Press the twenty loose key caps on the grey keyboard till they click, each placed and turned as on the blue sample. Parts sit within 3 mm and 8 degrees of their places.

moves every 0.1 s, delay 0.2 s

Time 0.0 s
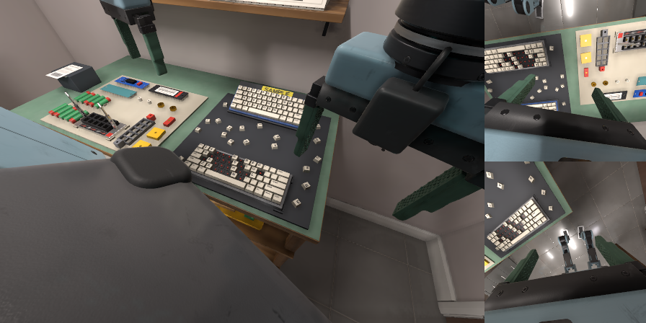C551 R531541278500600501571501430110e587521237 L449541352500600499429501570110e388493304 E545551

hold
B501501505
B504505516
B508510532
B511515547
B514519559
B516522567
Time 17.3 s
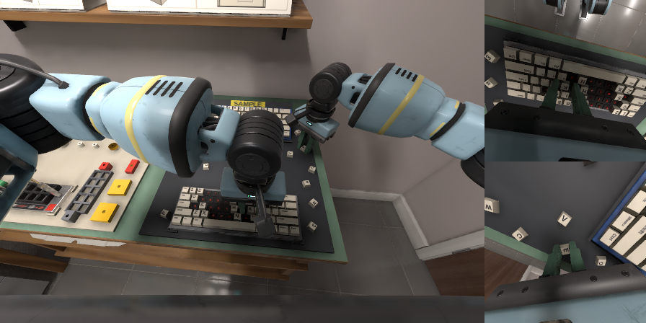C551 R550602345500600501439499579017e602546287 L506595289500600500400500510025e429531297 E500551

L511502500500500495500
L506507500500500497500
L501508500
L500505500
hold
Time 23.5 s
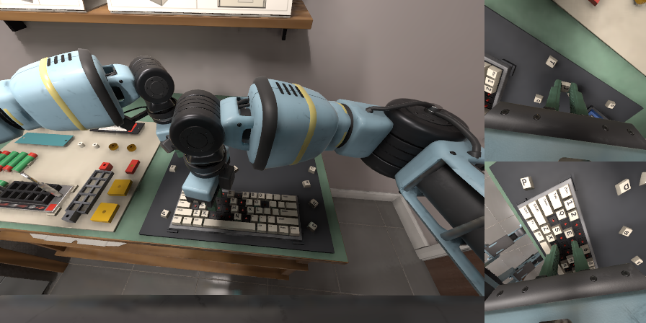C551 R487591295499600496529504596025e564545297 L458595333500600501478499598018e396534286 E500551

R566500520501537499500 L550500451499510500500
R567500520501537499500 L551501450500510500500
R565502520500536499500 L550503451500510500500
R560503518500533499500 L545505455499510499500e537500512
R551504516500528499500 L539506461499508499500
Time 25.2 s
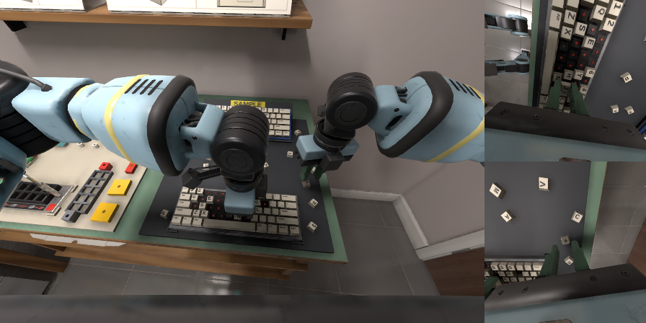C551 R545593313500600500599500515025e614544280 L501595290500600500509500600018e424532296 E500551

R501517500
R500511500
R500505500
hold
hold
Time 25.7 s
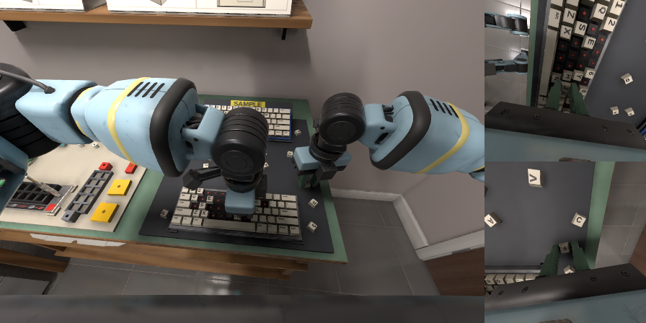C551 R545602312500600500599500514025e614549279 L501596290500600500509500600018e424533296 E500551

R500501500500500500489 L500500500500500500514
L500500500500500500508
hold
hold
L500498498499500500500
R499501500499500500496 L500495494497500500500
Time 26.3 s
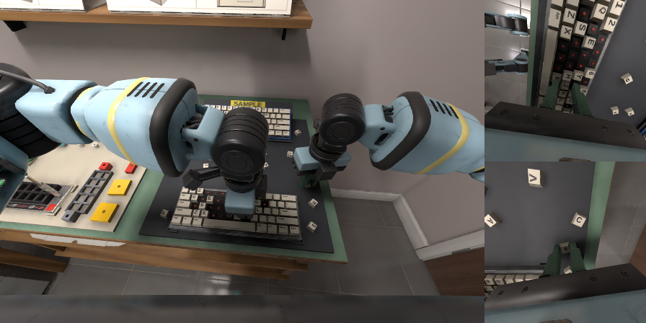C551 R545602313500600501599500514017e614549279 L501596290500600500509500600026e424533296 E500551

L499495490496500500500
L499497487495500500500
L499502489495500500500
L500507494
L500508498
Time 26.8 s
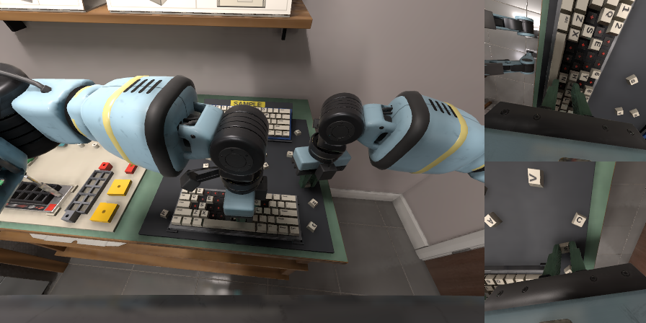C551 R545602312500600500599500514017e614549279 L501594287500600496509504600026e424533296 E500551

L500505500
hold
R500501500
hold
R500497500500499500500 L499500500
R499490499500497500500 L499493500
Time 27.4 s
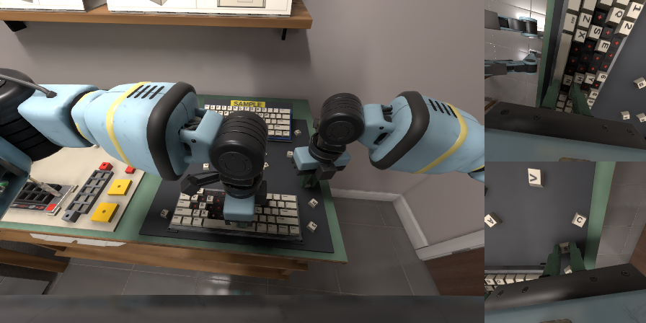C551 R545602313500600500599500514017e614549279 L501596285500600493509507599025e424534296 E500551

R492481499500492500500 L494489504501500500500
R482476497500485500500 L487490510503501500500
R469478494500479500500e477488517 L477495518504501500500
R457486491500474500500e468490521 L468498525504501500500
R448493490500470500500e460495523 L461500530503501500500
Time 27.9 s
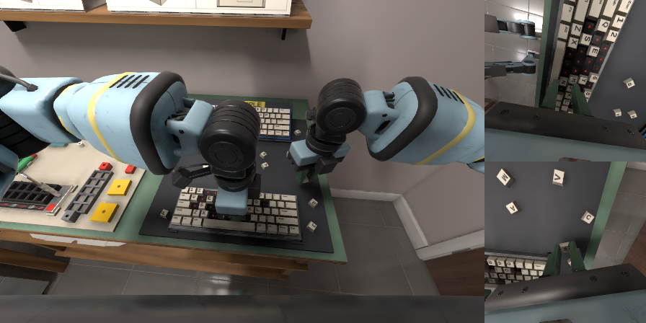C551 R541595312500600500597500526017e611546281 L498592287500600495509505599026e420532296 E500551

R444497489500469500500e452498523 L458500532502501500500
R442499488500470500500e449499520 L457500533501501500500
R442500488500469501500e448500516 L457500534501502500500
R442501488500469501500e445499513 L457500534
R441503488500469501500e444500509 L457501534500501500500
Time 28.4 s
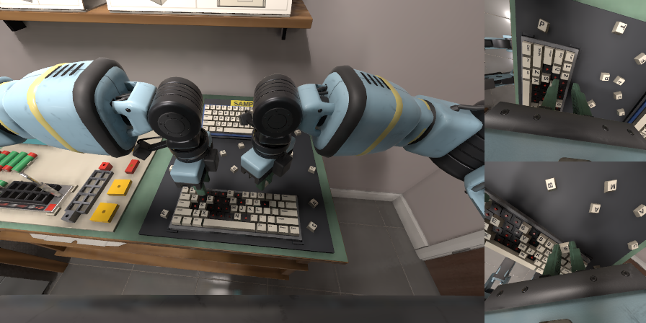C551 R514591306501600500570499571017e589543293 L478592303500600499511501599026e401532289 E500551

R444504489500471501500e446499505 L459502532500501500500
R451505491500474501500 L464503528501501500500
R462505493500480500500 L472504521501501501500
R475503495500487500500 L481502515
R487501497501493501500 L490501508e498496498
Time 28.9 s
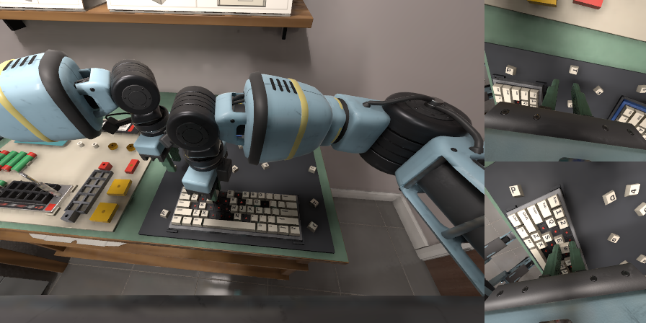C551 R484592300500600500522500597017e561543297 L456592320501600500514500599026e389533281 E500551

R495500499 L497500503500500500500e499497499
hold
hold
hold
L500500500
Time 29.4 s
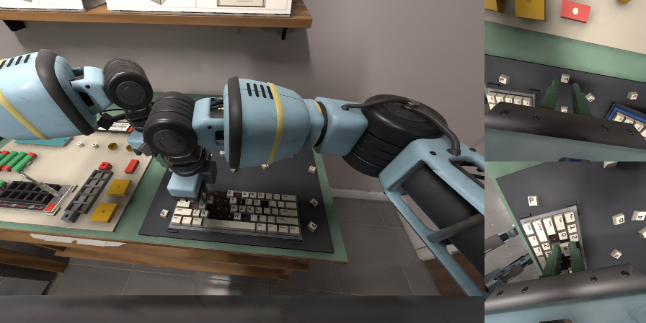C551 R476593299500600500509500600017e553543296 L451593324500600500514500599026e387533280 E500551

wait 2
R500502500 L500506500
R499504501499501500500 L500512500
R499504501 L500518500
R499503500 L500520500
L500517500
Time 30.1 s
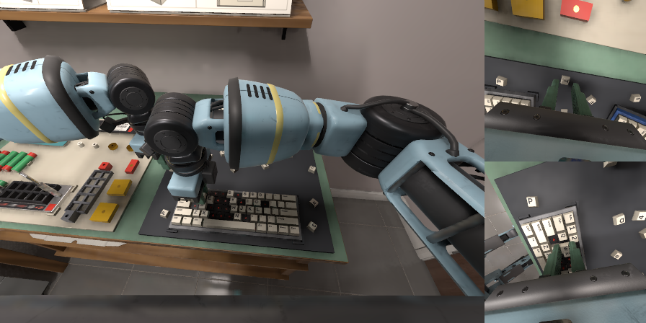C551 R476594299500600500510500599017e553544296 L451597324500600500514500599026e387535280 E500551

L500511500
L500506500
hold
hold
R500500500500500500515 L500501500500501500489
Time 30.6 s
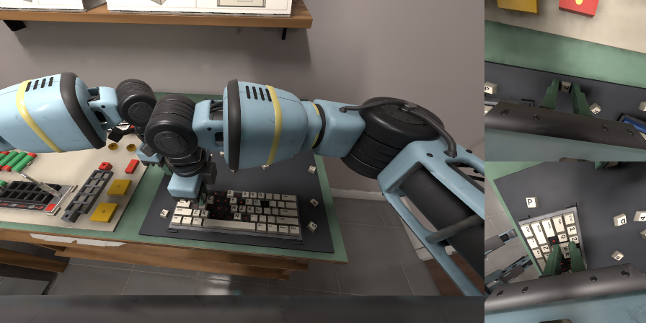C551 R476595299500600500510500599017e553544296 L451603324500600500514500599026e387538281 E500551

R500500500500500500508
hold
hold
R500499498
R500495494498500500500 L500501500500500500496
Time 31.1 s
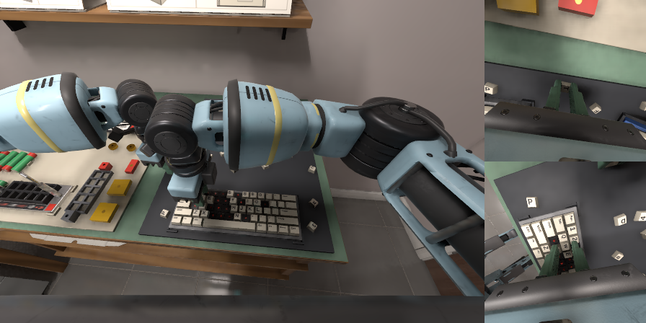C551 R476595299500600500510500599025e553544296 L451603324500600500515500599018e387538281 E500551

R499494491495500500500
R499497488494500500500
R499502489495500500500
R500507494
R500508499
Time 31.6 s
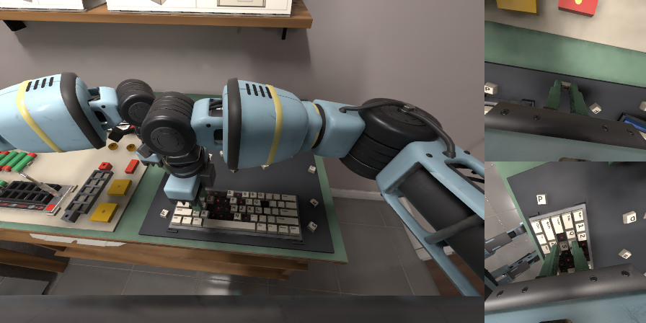C551 R476593294500600493510507599025e553544296 L451603324500600500515500599018e387538281 E500551

hold
R500504500
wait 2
R501497501500502500500 L500493500
R504491502500505500500 L501485499500499500500
R515489508502511500500 L504477494e499488499
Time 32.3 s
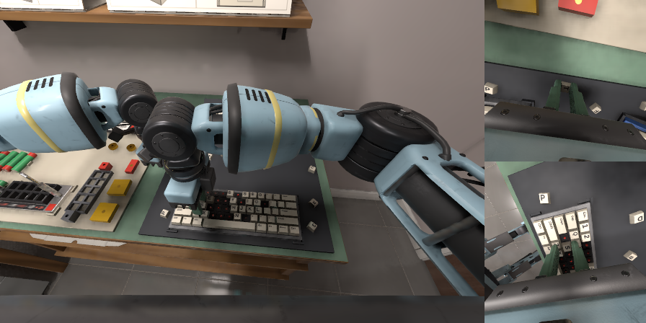C551 R476594294500600493510507599025e553546296 L451603324500600500515500599018e387538281 E500551

R527493514503516499500 L508476488e498485498
R542497523504522499500 L513481481500499500500
R552499530504526498500 L519490476
R554500534503528498500 L528496472499498500500
R549500535501528499500e544497494 L536499471
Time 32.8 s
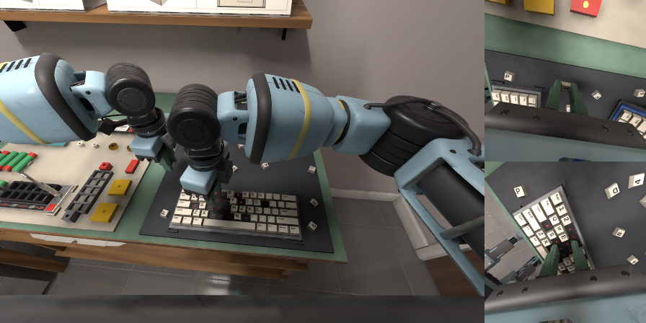C551 R484591298499600496529504596025e564544297 L453594321500600500514500599018e387533280 E500551

R542501536500528500500e533496494 L545501470500499500500
R534501536500528499500 L551503471500499500500
R526503532501525499500 L551505473e540500521
R519504528501522500500 L547507477500499499500e541500518
R511503520500516500500 L535504484500499499500
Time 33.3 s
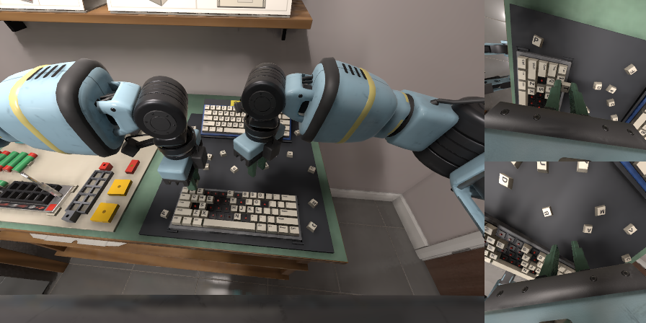C551 R512591318500600499576500565025e584543294 L474593304499600500511500599018e399533288 E500551

R506501512500509500500 L522502490
R502500505500504499500 L510501496
R501500502 L503500499
hold
hold
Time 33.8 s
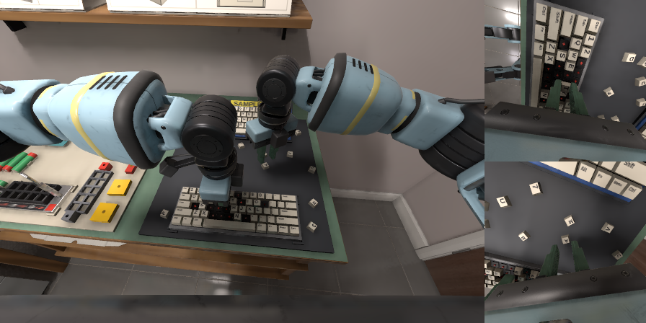C551 R518592328500600499590500543025e586543294 L491594296500600500510500599018e413533294 E500551

hold
R500506500 L500502500500499500500
R500512499501500501500 L500503500
R501518499 L500504501500499500500
R501519500 L500503501
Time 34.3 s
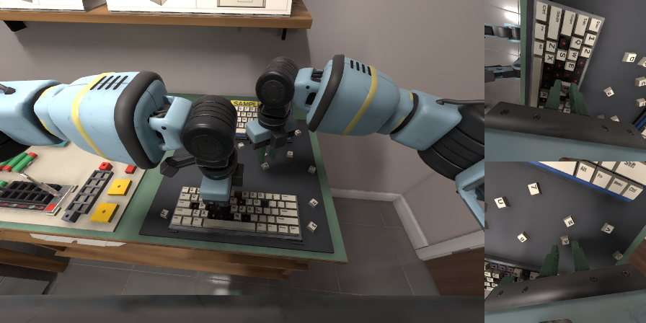C551 R518593328501600500590500543025e586544294 L491594296500600500510500600018e413533294 E500551

R500517500
R499512500
R499505500500499500500
hold
R500501500
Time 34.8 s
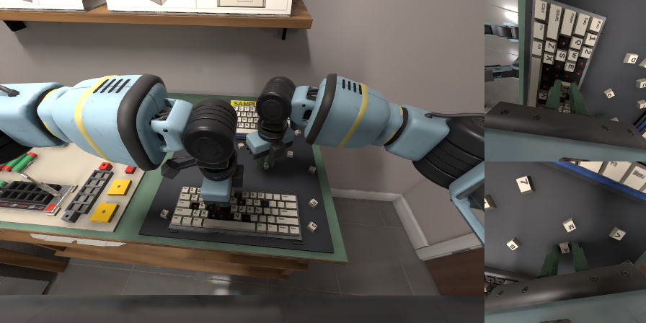C551 R518602328500600500590500543025e587549293 L491596296500600500509500600018e413534294 E500551

hold
R500501500500500500489 L500500500500500500514
L500500500500500500508
hold
hold
hold
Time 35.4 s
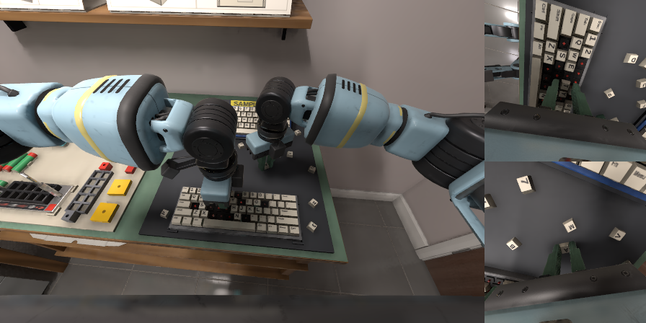C551 R518602328500600501590500544017e587549293 L491596296500600500509500600026e413534294 E500551

R500501500500500500496 L500497496498500501500
L500494492496500501500
L500495488495500500500
L499499487495500500500
L499505492496500500500
L500509497
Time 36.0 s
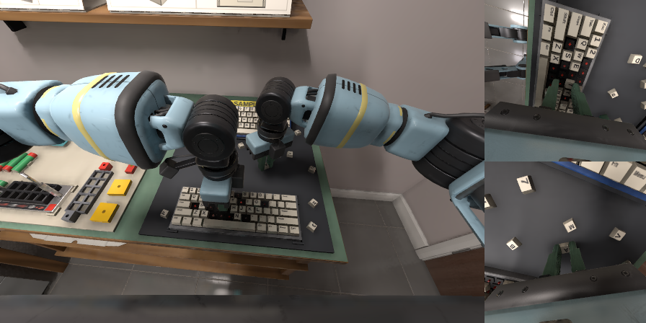C551 R518602328500600501590500544017e587549293 L491594293500600496509504600026e413533294 E500551

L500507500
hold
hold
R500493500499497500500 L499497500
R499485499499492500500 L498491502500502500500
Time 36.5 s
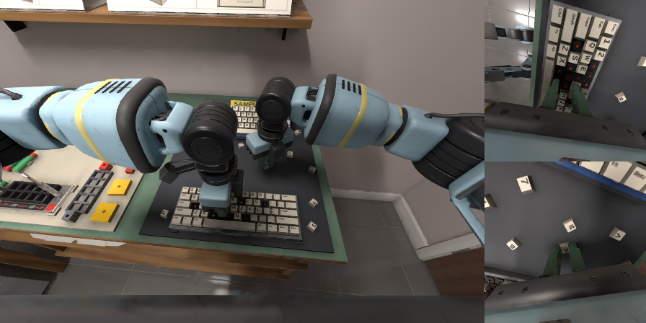C551 R518602328500600501590500544017e587549293 L490596291500600493509507599025e413535294 E500551

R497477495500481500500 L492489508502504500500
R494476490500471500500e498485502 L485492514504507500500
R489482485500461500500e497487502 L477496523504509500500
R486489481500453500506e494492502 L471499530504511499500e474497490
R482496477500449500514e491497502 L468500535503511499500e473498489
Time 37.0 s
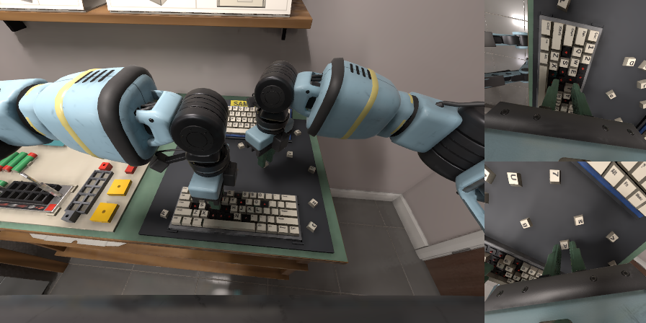C551 R516593325500600500571500571017e587544294 L486592295499600496517504599026e410533293 E500551

R479498476500449501500e488498503 L469500536502512500500
R475501476499449500487e483500504 L473500536501512500500
R471500476499449500500e477499505 L476500537501512500500
R466500475500448500500e471499505 L480499537500511500500
R462500476500448501500e467499504 L484500536500511501500
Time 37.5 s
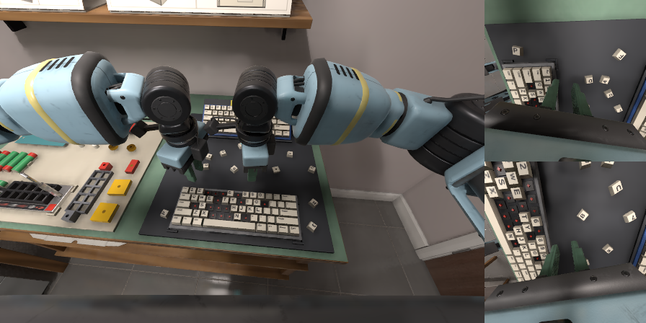C551 R505591312500600500485500599017e581542295 L470592314500600500537500593026e398533287 E500551

R459501476500449501500e462499503 L488501536501512501500
R457503476500450500500e459501501 L491502536501512500500
R458505478500454500500e459501499 L494503533500511500500
R463506481500461501500e464500498 L496503528501509500500
R473504487500472501500e473502497 L498503520501506500500
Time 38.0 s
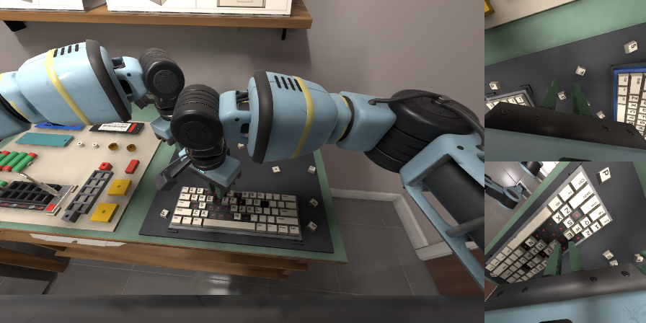C551 R485592301500600500415500553014e562542297 L464592332500600500554500584026e399534288 E500551

R483501492500482500500e485500498 L500501513501504500500
R492500497500492500500e494498499 L500499506
Re499500500
hold
hold
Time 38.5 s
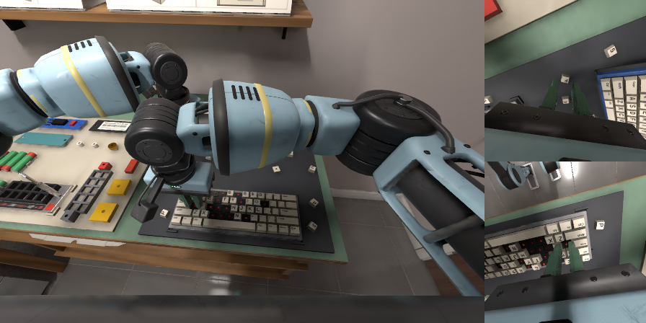C551 R473593294500600500400500509014e549541296 L463593341500600500563500578026e404534290 E500551

hold
R507495503500504500511
R515490508500510500500
R529490516500519500500
R541494523500528500500
R552498529500535500500
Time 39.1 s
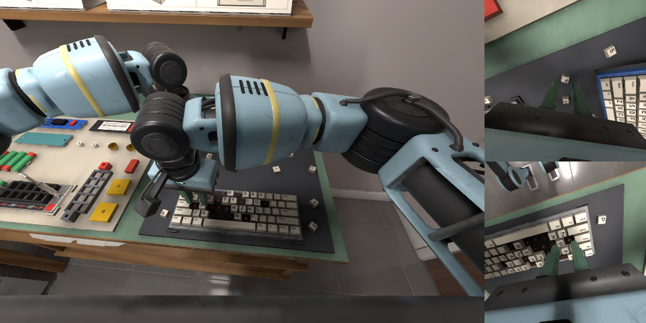C551 R475591295500600500401500514024e553540296 L463593341500600500563500578026e404534290 E500551

R559500532500540500500
R562500533500542500500e555500493
R561500533500541499500e551498490
R555500530499538499500e542499489
R547501526499533500500e535499489
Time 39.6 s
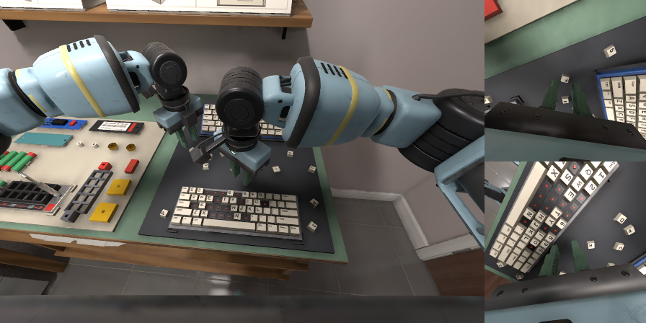C551 R503589311499600501431499573025e579541295 L463593341500600500563500578026e404534290 E500551

R533500519500523500500e522501492
R520500512501514499500e513500495
R509500505501506497500
R503501501501501494500
R500501500502500490500
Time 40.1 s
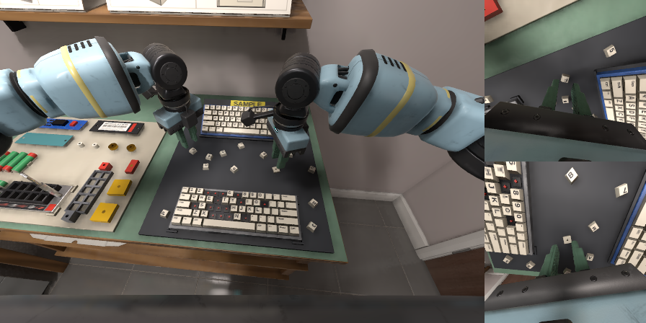C551 R525590323499600500475500597025e595541291 L462593341500600500563500578026e404534290 E500551

R499502500504500485500
R499503500505500481500e471486509
R499503500505499479500e465478509
R500503501505499478500e462471507
R501503500505500478500e458471505
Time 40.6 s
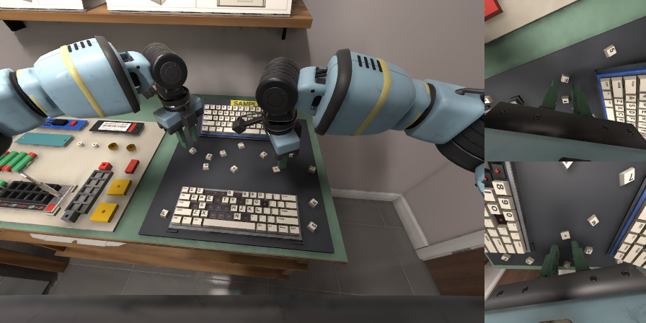C551 R526591323521598505479500598025e587537294 L463593341500600500563500578026e404534290 E500551

R500502500505500480500e459477503
R500502500504500482500e464484500
R500501500503500488500e474489499
R500501500502500493500
R500501500500500496500e491496499
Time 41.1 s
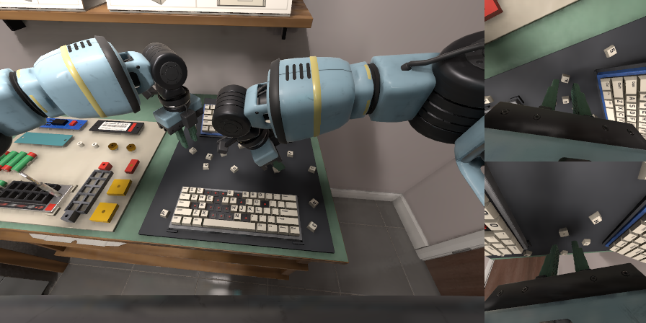C551 R526592323556582513478500598025e566524296 L463593341500600500563500578026e404534290 E500551

Re496496499
R500500500
hold
hold
hold
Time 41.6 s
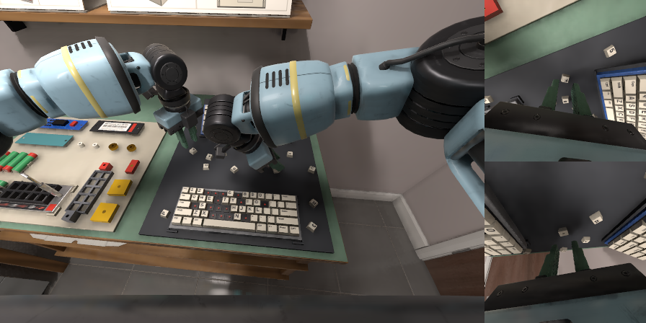C551 R526592323562577514478500598025e561523296 L463593341500600500563500578026e404535290 E500551

R499502500
R499505500e498497499
R499508500e493496499
R499511501e495498499
R499514500e496503500
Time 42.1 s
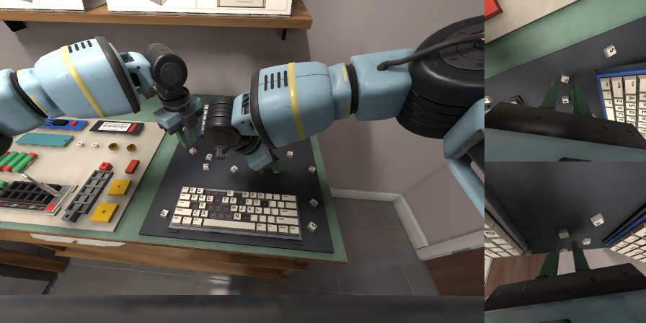C551 R526594323562578514478500598025e561522296 L463593341500600500563500578026e404534290 E500551

R499514500
R499511500
R500507501
R500503500
R500502500
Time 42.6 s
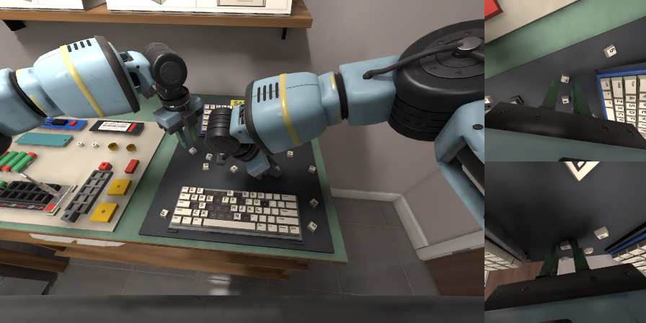C551 R525599323562578514478500598025e558524296 L463593341500600500563500578026e404534290 E500551

hold
R500502500500500501500
hold
hold
R500502500500500500489
hold
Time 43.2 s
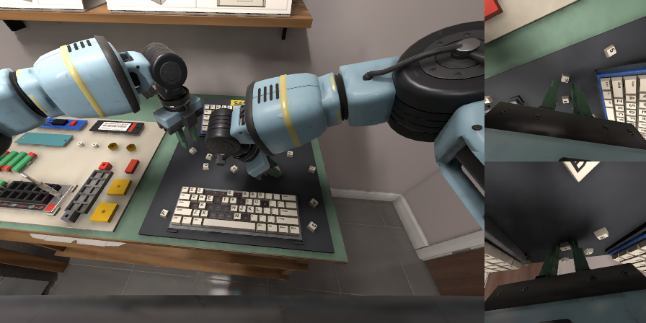C551 R525600324561578514478500598025e558524296 L463593341500600500563500578026e404534290 E500551

hold
hold
R501500501
R501493501500500500496
R501485500
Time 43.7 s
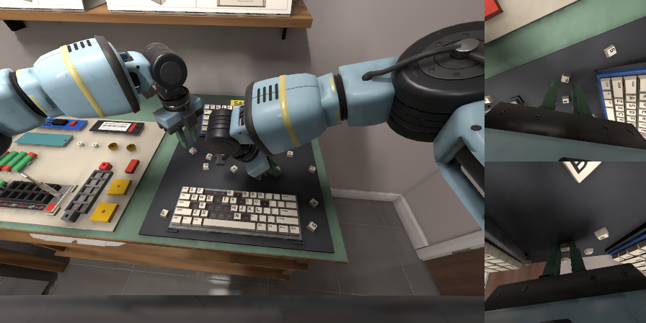C551 R525600323561578514478500598017e558524296 L463593341500600500563500578026e404534290 E500551

R500481500
R500483500499500501500
R500490500499500504500
R500497500498500508500
R500500500496500516500
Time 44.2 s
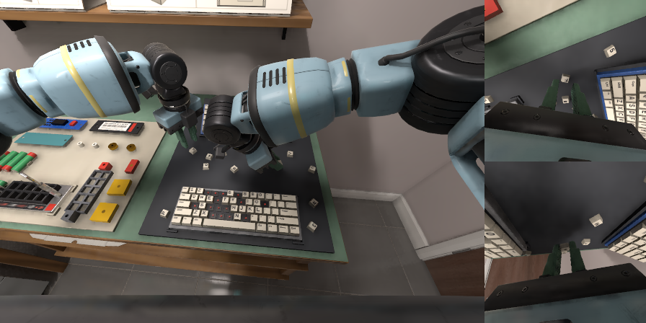C551 R525593324560579514478500598017e560520295 L463593341500600500563500578026e404534290 E500551

R500500500494500524500e544498497
R500500499493500530500
R500500499492500534500
R500501500492501536500
R500501500491501536500
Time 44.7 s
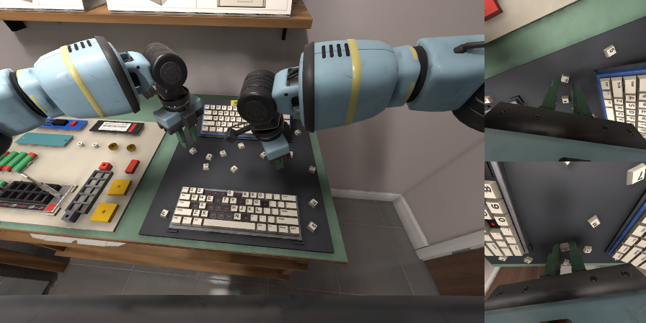C551 R525593324525597506478500597017e578520294 L463593341500600500563500578026e404534290 E500551

R499501499491500536500e552530480
R499500500492500536500
R499499500493500533500
R500500500494500528500
R500501501495500520500
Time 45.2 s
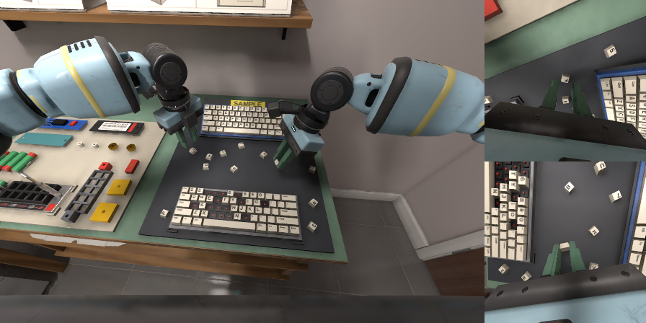C551 R525592324461592491478500598017e607534285 L463593341500600500563500578026e404534290 E500551

R500501501497500512500e508512493
R499504500499501506500
R500509500
R500513499
R500515500
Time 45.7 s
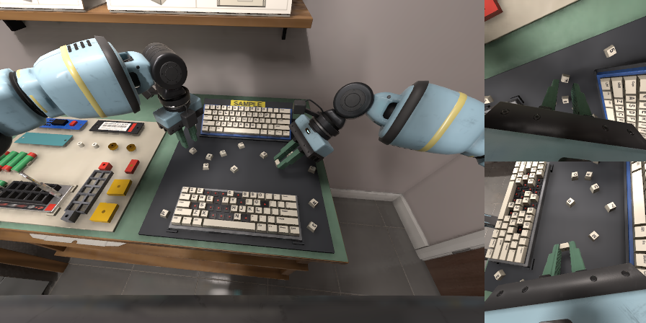C551 R525593324438578487478499598017e616545278 L463593341500600500563500578026e404534290 E500551

R500513500
R500509500
hold
hold
hold
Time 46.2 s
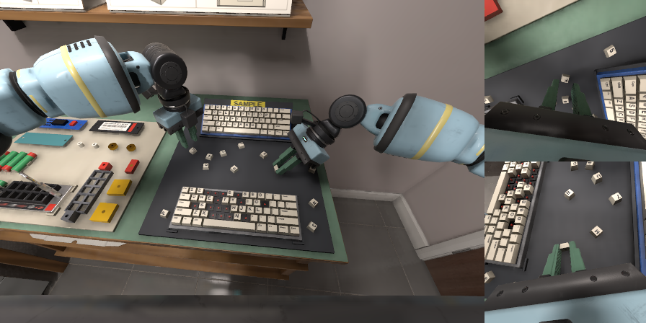C551 R526600324438578487478499598017e615548278 L463593341500600500563500578026e404534290 E500551

R500500500500499500514
R500500500500499500508
hold
hold
hold
hold
